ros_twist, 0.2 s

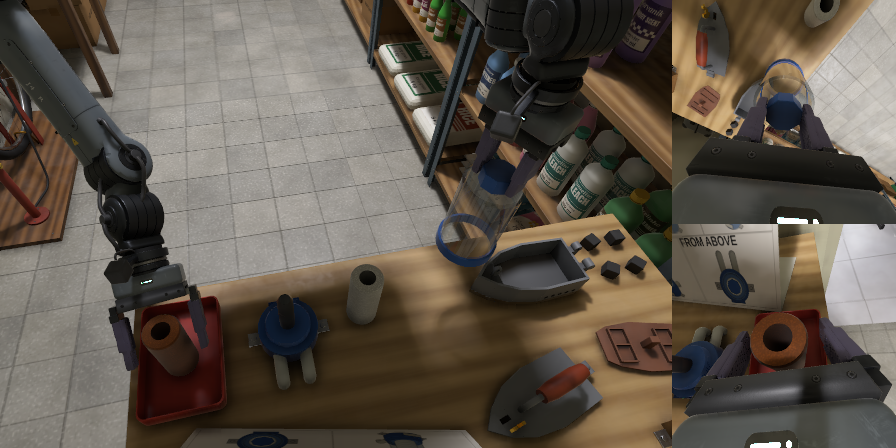R 395 -257 90, 81 9 -58, 10 -99 0, 94. L 343 235 318, 0 0 -100, -90 -43 0, 46. Base. Camera 670 -84 710, -58 17 -79, 23 97 4

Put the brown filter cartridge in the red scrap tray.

right_twist: {linear: {x: -0.017, y: -0.002, z: 0.065}, angular: {x: 0.00, y: 0.00, z: 0.00}}
right_gripper: {position: 0.094}
left_twist: {linear: {x: 0.000, y: 0.000, z: 0.000}, angular: {x: 0.00, y: 0.00, z: 0.00}}
left_gripper: {position: 0.036}
cmd_vel: {linear: {x: 0.000, y: 0.000}, angular: {z: 0.00}}
